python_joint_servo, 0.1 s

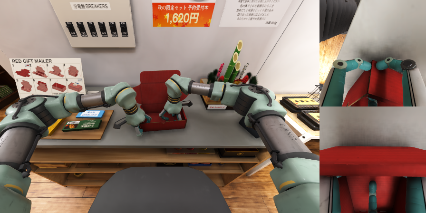R joints 87 19 -93 85 -125 103 57, 542 -71 -1, 1 0 -100, -91 41 -1, 38, tips 0 -29 130, 23 13 129, -22 13 130. L joints 82 35 -86 111 -124 97 112, 462 92 13, 3 -19 -98, 41 90 -16, 17, tips 0 17 130, 12 -6 130, -17 -10 131. Torso joints 255. Base. Head 0 42. Camera 107 0 497, 74 0 -67, 0 -100 0
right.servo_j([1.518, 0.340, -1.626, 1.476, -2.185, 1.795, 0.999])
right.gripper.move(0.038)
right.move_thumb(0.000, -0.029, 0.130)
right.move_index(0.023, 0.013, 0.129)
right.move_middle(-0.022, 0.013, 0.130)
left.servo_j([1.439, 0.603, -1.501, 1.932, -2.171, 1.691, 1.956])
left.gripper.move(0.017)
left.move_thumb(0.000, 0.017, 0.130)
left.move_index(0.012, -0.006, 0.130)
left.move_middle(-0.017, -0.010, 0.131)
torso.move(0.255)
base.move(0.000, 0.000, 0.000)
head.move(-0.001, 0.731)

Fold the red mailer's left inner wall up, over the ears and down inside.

right.servo_j([1.502, 0.337, -1.631, 1.468, -2.185, 1.787, 0.999])
right.gripper.move(0.045)
right.move_thumb(0.000, -0.030, 0.132)
right.move_index(0.026, 0.015, 0.132)
right.move_middle(-0.026, 0.015, 0.133)
left.servo_j([1.433, 0.602, -1.505, 1.930, -2.169, 1.691, 1.954])
left.gripper.move(0.002)
left.move_thumb(0.000, 0.010, 0.127)
left.move_index(0.008, -0.005, 0.128)
left.move_middle(-0.006, 0.001, 0.122)
